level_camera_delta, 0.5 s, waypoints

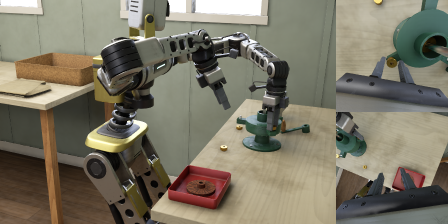R 172 362 1162, 42 91 7, 16 0 -99, 46. L 385 510 1356, 0 100 0, 61 0 79, 36. Base. Camera 1425, 0 32 95, 100 0 0

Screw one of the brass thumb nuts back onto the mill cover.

R500500500 L500500500500376500500 B500500500
